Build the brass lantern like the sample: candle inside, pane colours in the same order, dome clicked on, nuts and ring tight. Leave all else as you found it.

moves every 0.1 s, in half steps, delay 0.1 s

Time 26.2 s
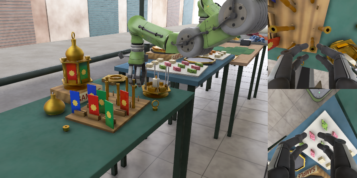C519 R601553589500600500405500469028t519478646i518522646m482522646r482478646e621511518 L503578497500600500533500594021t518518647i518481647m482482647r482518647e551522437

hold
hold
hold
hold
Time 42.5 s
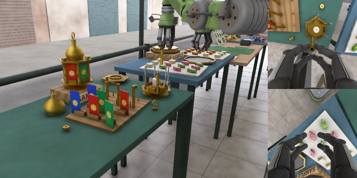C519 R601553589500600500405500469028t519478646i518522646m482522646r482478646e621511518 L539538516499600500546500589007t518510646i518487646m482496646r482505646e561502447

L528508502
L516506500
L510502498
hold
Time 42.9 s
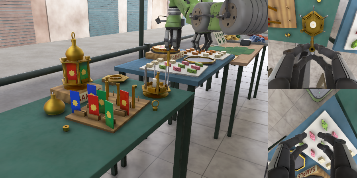C519 R601553589500600500405500469028t519478646i518522646m482522646r482478646e621511518 L546540518500600500546500589007t518510646i518487646m482496646r482505646e563503447

hold
hold
hold
hold
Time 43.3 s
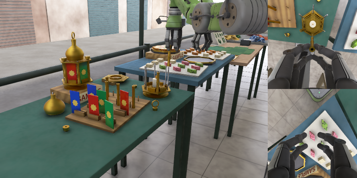C519 R601553589500600500405500469028t519478646i518522646m482522646r482478646e621511518 L546540518500600500546500589007t518510646i518487646m482496646r482505646e564504447

hold
hold
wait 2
L502500498
L502502500
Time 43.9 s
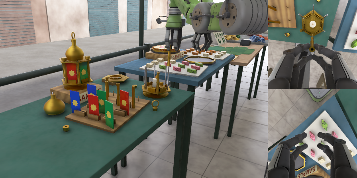C519 R601553589500600500405500469028t519478646i518522646m482522646r482478646e621511518 L546540518500600500546500589007t518510646i518487646m482496646r482505646e564504447

L502504500
L502506498
L502510496
L500510496
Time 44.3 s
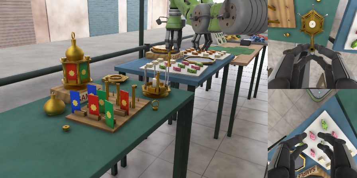C519 R601553589500600500405500469028t519478646i518522646m482522646r482478646e621511518 L547541518500600500546500589007t518510646i518487646m482496646r482505646e564504447

L500510496
L500508496
hold
hold
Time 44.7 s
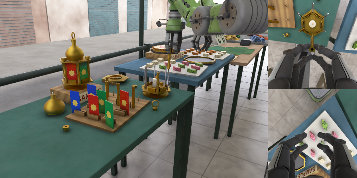C519 R601553589500600500405500469028t519478646i518522646m482522646r482478646e621511518 L547544518500600500546500589007t518510646i518487646m482496646r482505646e564506447

L500518498
L500542498
L500560498
L500566498
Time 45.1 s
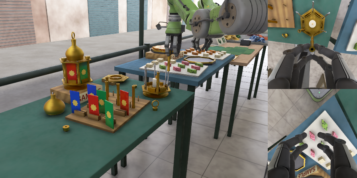C519 R601553589500600500405500469028t519478646i518522646m482522646r482478646e621511518 L547548518500600500546500589007t518510646i518487646m482496646r482505646e564510447

L500566496
L500562496
L500554496
L500544496
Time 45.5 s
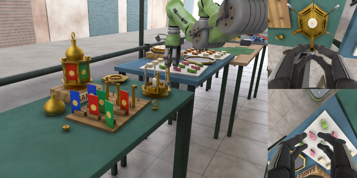C519 R601553589500600500405500469028t519478646i518522646m482522646r482478646e621511518 L546563518500600500546500589007t518510646i518487646m482496646r482505646e564518445

L500534498
L500526498
L500512498
hold
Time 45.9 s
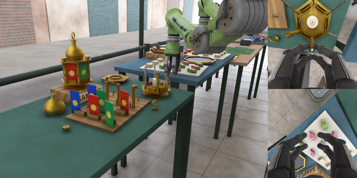C519 R601553589500600500405500469028t519478646i518522646m482522646r482478646e621511518 L547571518500600500546500589007t518510646i518487646m482496646r482505646e564522444

hold
L500500496t500483492i500526486m500526484r500473484
Lt500494498i500510497m500510496r500490496
L500502498t500501500i500499500m500499500r500501500
Lm500499500r500501500
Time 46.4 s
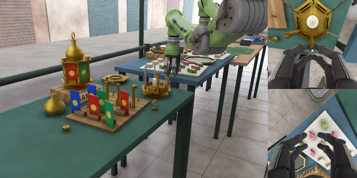C519 R601553589500600500405500469028t519478646i518522646m482522646r482478646e621511518 L547572518500600500546500589008t518511646i518487646m482495646r482505646e564522444

L500500498t500501499i500498499m500499499r500501499
L500500496t500502499i500498499m500499499r500502499
Lt500506500i500495500m500494500r500506500
Lt500511500i500490500m500486500r500514500
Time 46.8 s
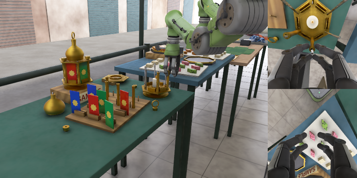C519 R601553589500600500405500469028t519478646i518522646m482522646r482478646e621511518 L546572518500600500546500589013t518514646i518484646m482493646r482508646e564522444

L500496498t500508501i500493501
L500490498t500503500i500497500m500490500
L500470498
L500448496t500499500i500501500
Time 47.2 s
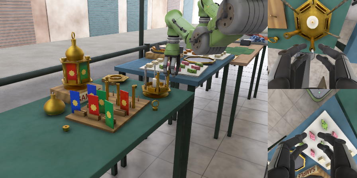C519 R601553589500600500405500469028t519478646i518522646m482522646r482478646e621511518 L546571518500600500546500589030t518523646i518477646m482480646r482520646e564522444

L494426488500494500500
L482422476500488500500
L458446456500482500500
L438478436498478500500
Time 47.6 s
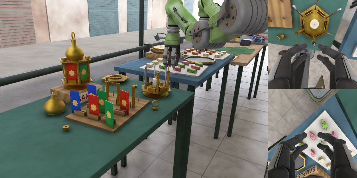C519 R601553589500600500405500469028t519478646i518522646m482522646r482478646e621511518 L544558516500600501543500590028t518522646i518478646m482478646r482522646e564516444

Re500502502 L428498424498476500500e488492452
L428504422500476500500
L428508422500476500500
L428512424498476500500
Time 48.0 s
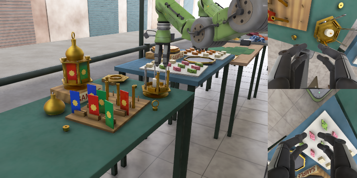C519 R601552589500600500405500469028t519478646i518522646m482522646r482478646e621511518 L530555502500600501527499596028t518522646i518478646m482478646r482522646e561515434

L428512426498478500500
L430512426498478500500
L434514432498478502500
L442516440500482502500
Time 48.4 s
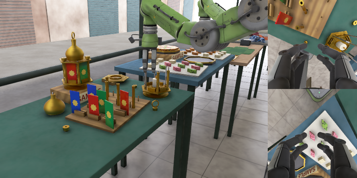C519 R601553589500600500405500469028t519478646i518522646m482522646r482478646e621511518 L515558486501600501510499599028t518522646i518478646m482478646r482522646e560517427

L456526452500486502500
L470534466498490500500
L484532482
L494526492
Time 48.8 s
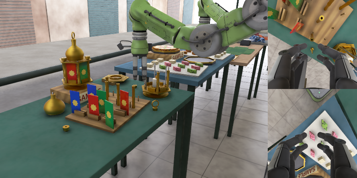C519 R601553589500600500405500469028t519478646i518522646m482522646r482478646e621511518 L505563476501600500499500600028t518522646i518478646m482478646r482522646e558520423

L498518496
L500510496
hold
hold
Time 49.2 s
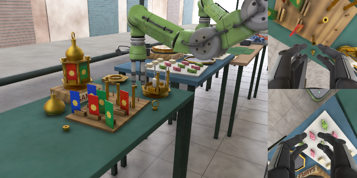C519 R601553589500600500405500469028t519478646i518522646m482522646r482478646e621511518 L504568475500600500498500600028t518522646i518478646m482478646r482522646e558521423

hold
L500520502t500497500i500504500m500503500r500497500
L500538506t500494499i500508498m500509498r500492498
L500540504t500499500i500501500m500502500r500499500
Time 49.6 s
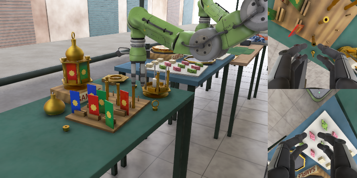C519 R601553589500600500405500469028t519478646i518522646m482522646r482478646e621511518 L504571476501600499499501600025t518520646i518479646m482479646r482521646e558522423

L500532500t500497499i500504499m500505499r500496499
L502522496t500489496i500515495m500515495r500485495
L502512498t500498500i500502500m500503500r500498500
L500506498t500503502i500496502m500495502r500504502
